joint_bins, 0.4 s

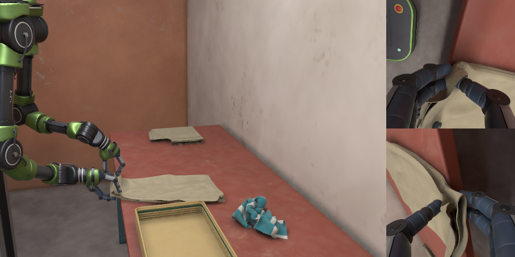R joints -59 -21 83 -102 -64 -53, 387 -61 820, 73 5 -68, -68 12 -73, 19, tips 0 -19 145, 12 18 146, -12 18 147. L joints -35 -19 105 -39 -51 -120, 398 74 843, 18 -5 -98, 97 15 17, 0, tips 0 5 142, 12 -8 145, -12 -8 145. Torso joints 735. Base. Camera 336 -1616 1539, 23 93 -28, 97 -24 0

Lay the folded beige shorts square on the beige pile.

128 128 128 128 128 128 19 128 132 128 128 124 128 128 123 128 128 128 128 128 128 128 0 128 128 128 128 128 128 128 128 128 128 128 128 128
